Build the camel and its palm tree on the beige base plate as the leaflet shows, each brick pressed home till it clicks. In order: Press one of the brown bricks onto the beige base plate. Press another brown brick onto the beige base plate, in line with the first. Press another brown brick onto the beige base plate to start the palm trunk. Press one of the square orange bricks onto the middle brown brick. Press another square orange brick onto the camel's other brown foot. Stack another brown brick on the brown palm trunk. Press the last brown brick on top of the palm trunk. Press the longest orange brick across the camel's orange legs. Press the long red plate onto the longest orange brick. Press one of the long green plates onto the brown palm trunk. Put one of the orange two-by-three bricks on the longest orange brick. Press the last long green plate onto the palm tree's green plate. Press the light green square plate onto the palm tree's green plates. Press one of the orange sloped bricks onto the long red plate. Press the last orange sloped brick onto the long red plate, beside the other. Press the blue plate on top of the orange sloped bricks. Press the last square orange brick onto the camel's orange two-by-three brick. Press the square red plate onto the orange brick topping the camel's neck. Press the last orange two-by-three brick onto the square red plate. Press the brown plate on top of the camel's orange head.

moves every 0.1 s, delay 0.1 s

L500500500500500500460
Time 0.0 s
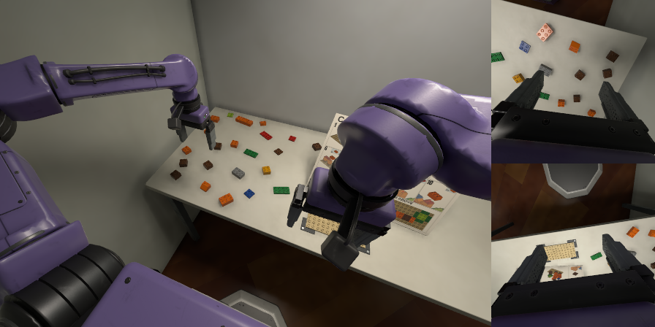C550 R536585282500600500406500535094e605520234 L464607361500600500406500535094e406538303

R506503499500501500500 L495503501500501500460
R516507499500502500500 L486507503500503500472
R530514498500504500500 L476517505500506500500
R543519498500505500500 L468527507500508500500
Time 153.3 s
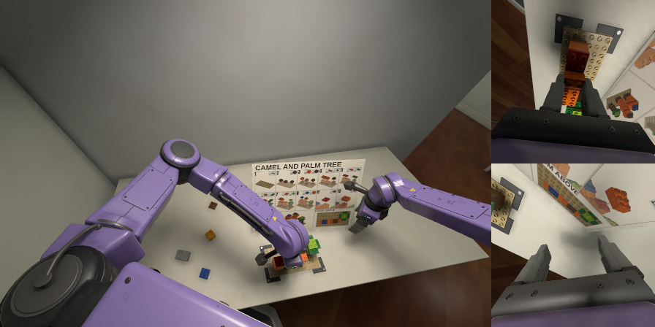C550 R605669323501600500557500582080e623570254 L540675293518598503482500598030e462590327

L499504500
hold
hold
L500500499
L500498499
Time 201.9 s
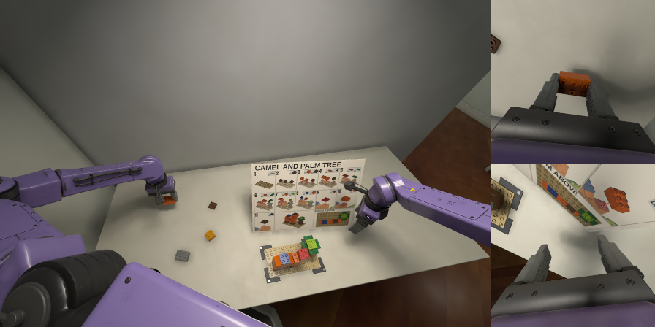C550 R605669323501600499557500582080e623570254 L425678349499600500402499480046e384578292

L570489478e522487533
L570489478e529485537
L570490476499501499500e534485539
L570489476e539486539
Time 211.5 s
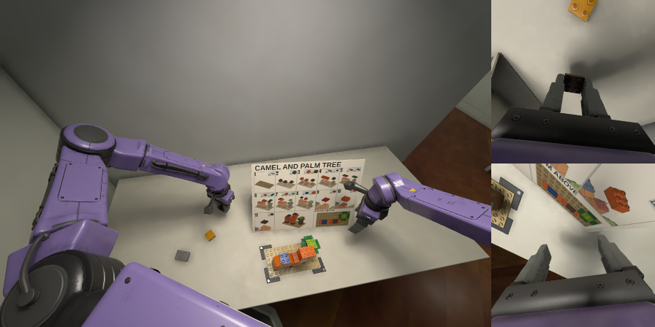C550 R605669323500600499557500582080e623570254 L481680341500600500415500552031e417574323

L553475464500518500500e539488512
L553476464500519500500e542488511
L553477464500519500500e545488509
L553478463500519500500e547491507
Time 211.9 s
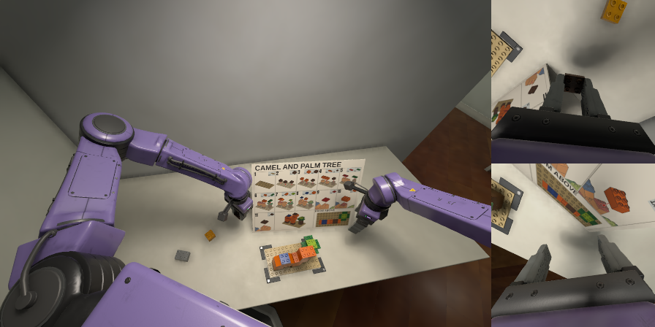C550 R605669323501600499557500582080e623570254 L501671328500600500430500571031e433569328

L554479463500518500500e548494505
L555480463499519500500
L555481463499519500500
L555482462499519500500e554496496
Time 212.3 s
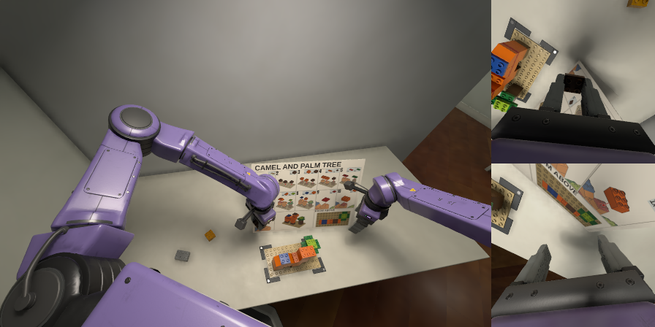C550 R605669323501600499557500582080e623570254 L519664316500600500446500584031e450567329

L555484462500519499500e553499493
L555487462500519499500e553503490
L554489463500519499500e552505487
L549494466500517499500e549508485
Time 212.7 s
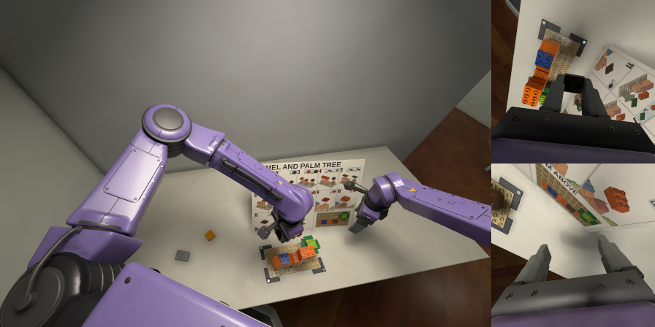C550 R605669323500600499557500582080e623570254 L535660306500600500464500593031e463567327

L542500471500514499500e540511486
L528508481500510499500
L516513490
L505512497
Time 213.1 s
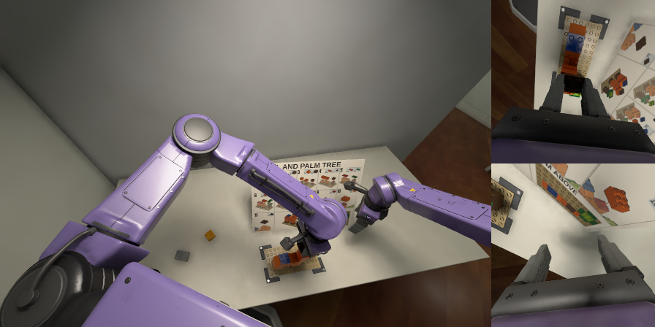C550 R605669323500600500557500582080e622570254 L550659295500600500481500598031e479571322

hold
hold
hold
hold
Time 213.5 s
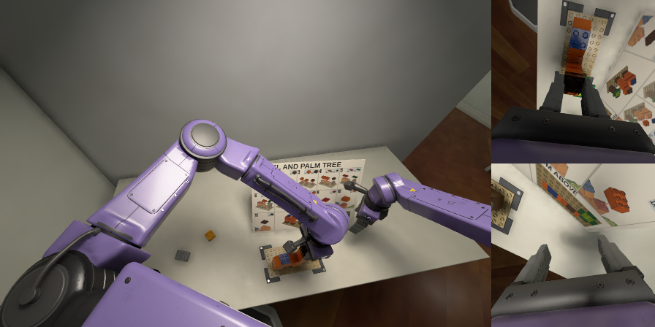C550 R605669323500600499557500582080e623570254 L551662295501600500482500598031e479572322

L500501499
L500503500
L500504500
L500506500
L500509500
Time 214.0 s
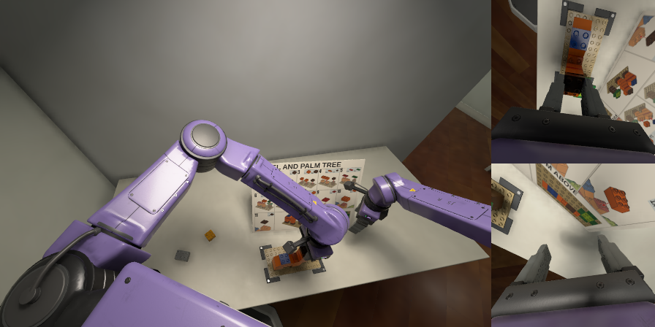C550 R605669323500600499557500582080e623570254 L551662295500600500482500598031e480572322

L500511500
L500511500
L500508500
L500504500
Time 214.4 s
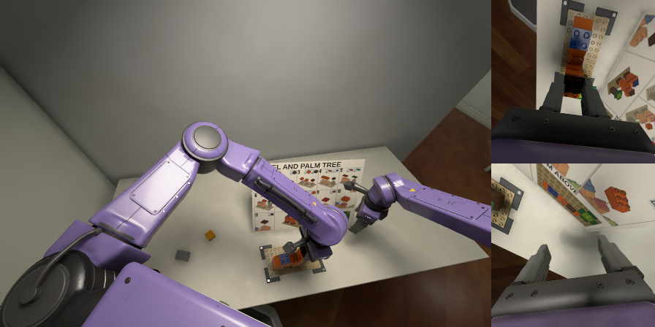C550 R605669323501600500557500582080e623571254 L552664295501600500482500598031e481573322

L500501500
L500500500
hold
hold
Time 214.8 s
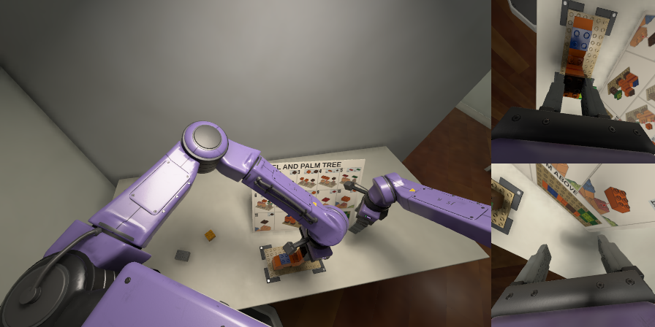C550 R605669323500600499557500582080e623570254 L551664295500600500482500598031e480572321

L500500500500500500517
hold
hold
hold
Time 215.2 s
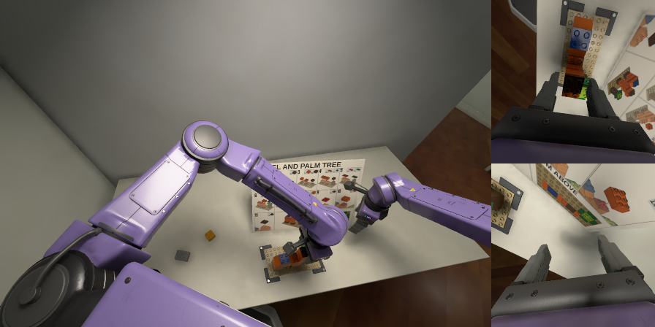C550 R605669323500600499557500582080e623570254 L551664295500600500482500598048e480572321

L499498500
L497490501e496498502
L494479504
L484470510
L473465516
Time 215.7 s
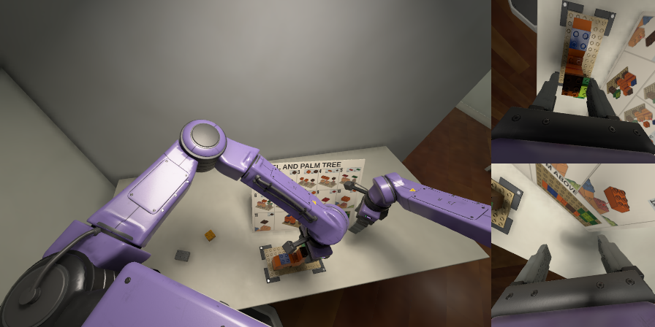C550 R605669323500600500557500582080e623570254 L550661295500600500482500598048e479571322

L461464523e454475513
L455466527e447478512
L455473527e446484510
L459481525e453489506
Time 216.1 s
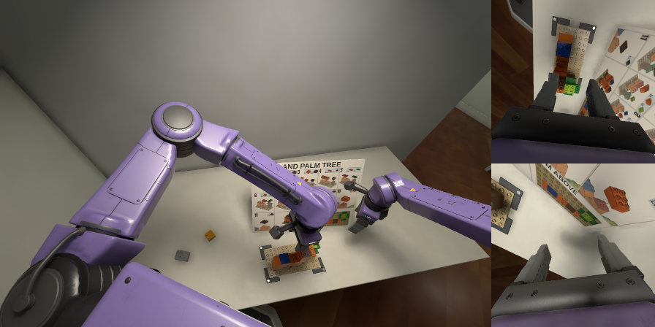C550 R605669323500600499557500582080e623570254 L538648303501600500482500598048e461562327

L468493518
L478501513
L488504507
hold
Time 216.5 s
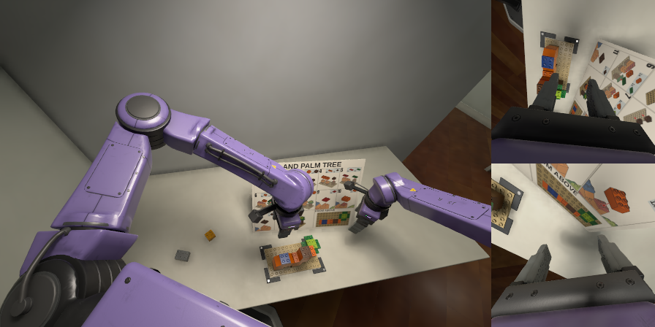C550 R605669323500600499557500582080e623570253 L529645308501600500482500598048e452560328

hold
L499501500
hold
hold
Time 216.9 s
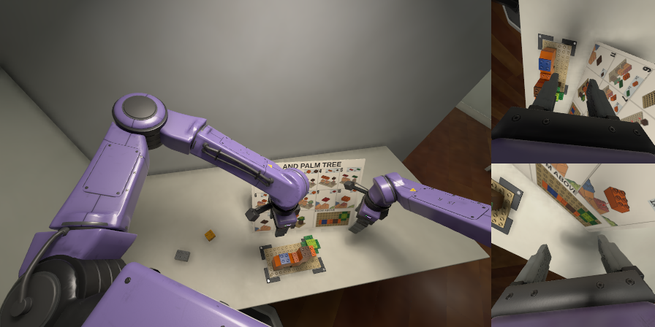C550 R605669323500600499557500582080e623570253 L527646309500600500482500598048e451561328

hold
hold
hold
hold
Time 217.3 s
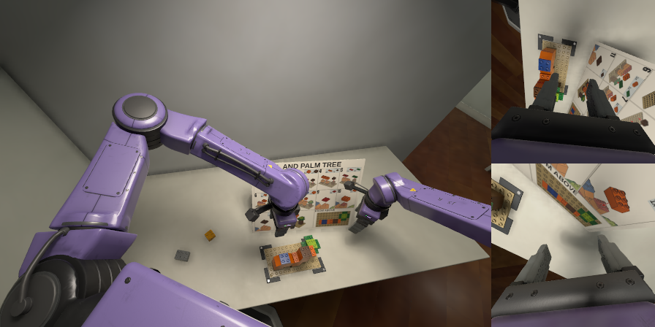C550 R605669323500600499557500582080e623570253 L527646309500600500482500598048e451561328

hold
hold
hold
hold
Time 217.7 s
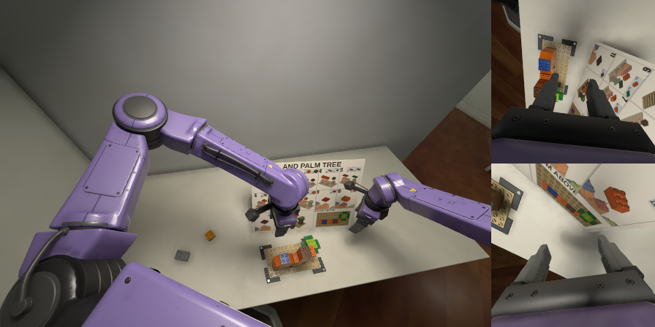C550 R605669323500600499557500582080e623570253 L527646309500600500482500598048e451561328

done
